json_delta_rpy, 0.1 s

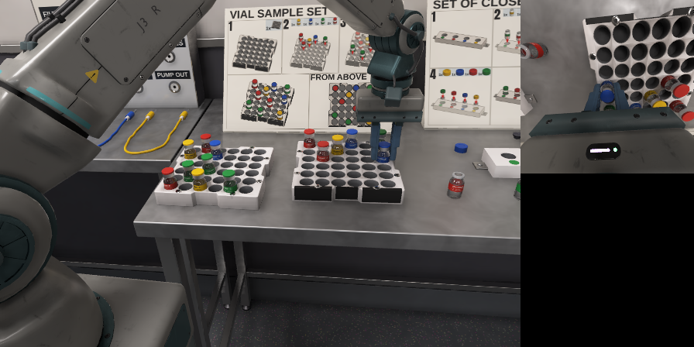R 559 -387 45, -1 0 -100, -4 100 0, 22. Base. Camera -154 -304 426, 84 19 -51, 18 -98 -6

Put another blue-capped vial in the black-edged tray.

{"arm": {"position": {"x": 0.3, "y": -0.1, "z": 0.4}, "rotation": {"roll": 0.0, "pitch": 0.0, "yaw": -0.2}, "grip": 0.37}}
